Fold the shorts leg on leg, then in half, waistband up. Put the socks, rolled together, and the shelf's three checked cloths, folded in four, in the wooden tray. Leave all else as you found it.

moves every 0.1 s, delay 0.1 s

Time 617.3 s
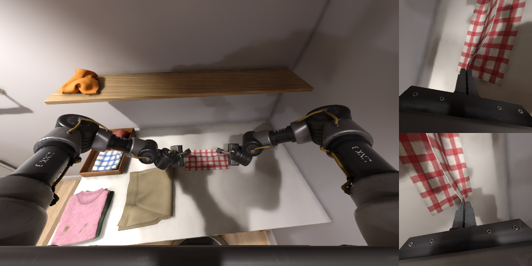C548 R546671362495581559500441581002e601573323 L483671360535573558510559420002e405581321 E500548

R501511489502500500500e510519491 L501511488502500500500e494521490
R501510490e507515493 L501510490502500500500e496517492
R501508491502500500500 L500508492
R500505494 L500505495501500500500
L500503497
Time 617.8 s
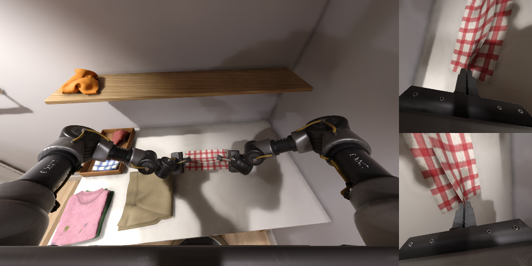C548 R547676356495579561500439579002e604580320 L483676354535571560510561422002e403588318 E500548

R500501499
hold
hold
R500501499 L501501499500500501500
R500502497 L501502497501500502500
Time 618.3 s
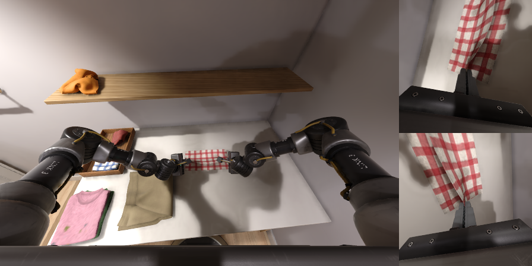C548 R547676356495579561500439579002e604580320 L483676354535571561510562422002e403588318 E500548

R501504494501499500500 L500504495501499503500
R501505493502499500500e506508494 L500505493500499503500
R501506493e507511493 L501505493500499503500
R501506493502500500500e506509494 L502505493501499503500
R501505493e503507496 L501506493501499504500
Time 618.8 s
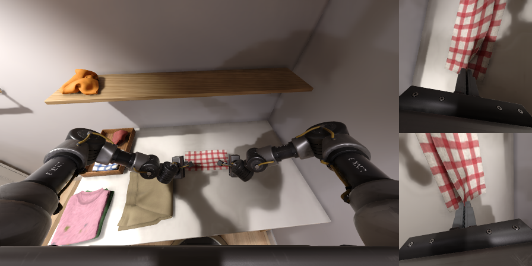C548 R547680352495577563499437578002e606584317 L484679350530572562507563423002e406591318 E500548

R501505493502499500500 L500506493501499504500
R501506493 L500505493501499503500
R501505494 L501505493500499503500
R500504494501500501500e501504498 L501504495500499503500
R500503496e502505497 L500503497
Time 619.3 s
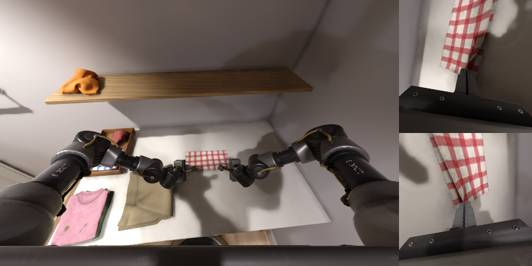C548 R547682349494576565499435576002e606586316 L484682347525574563505564423002e410594317 E500548

R501502498501500500500e502504497 L500501498
R500500500
hold
hold
hold
R500499501500500500511 L499499501500500500511
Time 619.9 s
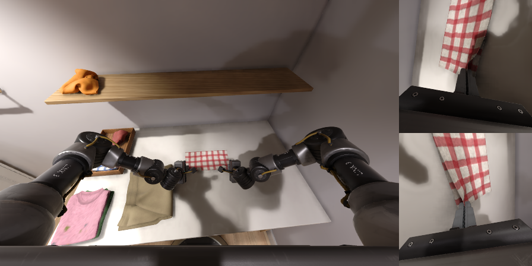C548 R548683349494575565499435576002e607587315 L484682347524574563505564423002e410594317 E500548

R499498502500500499513 L499499502500500501513
R499497503 L499498503
R500498502 L500498502
L500498501
R500499500
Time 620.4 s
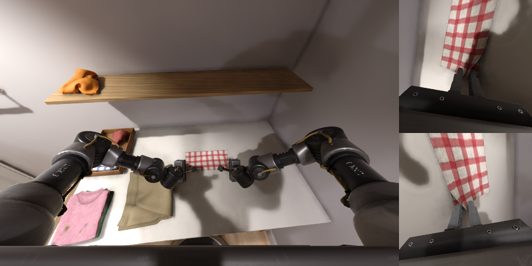C548 R547682350495576565498435576015e607587316 L484682348524574563504564423015e410594317 E500548

R501499496 L499500496
R503499492 L499500491
R505499489 L499499488
R505498488 L499498487
R505496487 L499496487
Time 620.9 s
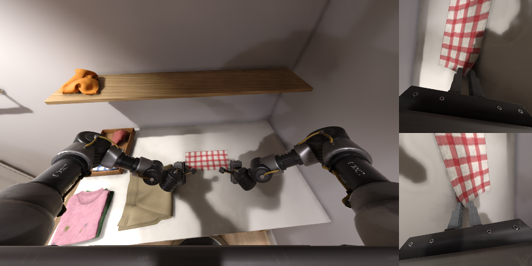C548 R549681345495576565498435576015e608586315 L484681343524574563504564423015e409594317 E500548

R504495488 L499494488
R502496493 L499496493
hold
hold
hold
